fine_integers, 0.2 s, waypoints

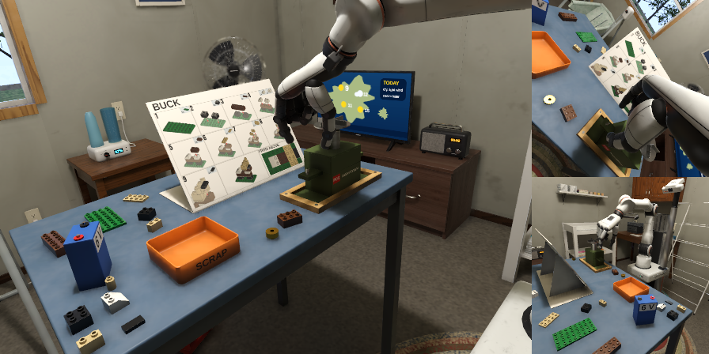R 576 112 174, 8 -19 -98, 97 22 4, 45, tips 21 21 176, 21 112 178, 9 62 105, -14 57 94, -30 56 84. Base. Camera 57 679 398, 71 -60 -37, -67 -74 -9
57589,11244,17406,18425,23051,-1446,4472,2139,2084,17634,2147,11212,17773,887,6161,10530,-1403,5715,9367,-3014,5582,8446,0,0,0

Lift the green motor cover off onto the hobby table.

59232,3118,22992,20943,22440,-412,4457,2146,2094,17636,2178,11186,17767,877,6229,10508,-1410,5728,9307,-3048,5561,8461,15,-34,3
